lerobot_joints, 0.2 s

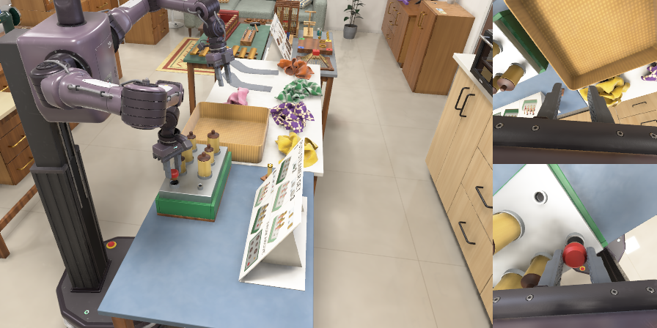R joints 98 34 -114 128 -71 -7 40, 325 -110 164, 0 0 -100, -63 -78 0, 32. L joints 122 70 -116 110 -75 11 90, 483 307 306, 20 -17 -96, 66 76 0, 36. Torso joints 798. Base. Camera 537 -1143 937, 2 81 -58, 100 -1 3
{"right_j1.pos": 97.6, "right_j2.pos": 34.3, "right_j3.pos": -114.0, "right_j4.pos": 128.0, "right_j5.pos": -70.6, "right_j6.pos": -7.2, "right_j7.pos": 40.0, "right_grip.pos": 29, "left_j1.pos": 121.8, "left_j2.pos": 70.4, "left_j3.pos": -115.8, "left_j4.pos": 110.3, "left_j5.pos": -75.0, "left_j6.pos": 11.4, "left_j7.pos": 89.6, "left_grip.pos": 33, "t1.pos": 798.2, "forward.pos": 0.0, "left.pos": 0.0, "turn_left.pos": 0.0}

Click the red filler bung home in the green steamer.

{"right_j1.pos": 96.1, "right_j2.pos": 34.1, "right_j3.pos": -115.0, "right_j4.pos": 127.0, "right_j5.pos": -69.6, "right_j6.pos": -8.9, "right_j7.pos": 39.0, "right_grip.pos": 21, "left_j1.pos": 121.8, "left_j2.pos": 70.4, "left_j3.pos": -115.8, "left_j4.pos": 110.3, "left_j5.pos": -75.0, "left_j6.pos": 11.4, "left_j7.pos": 89.6, "left_grip.pos": 33, "t1.pos": 798.2, "forward.pos": 0.0, "left.pos": 0.0, "turn_left.pos": 0.0}
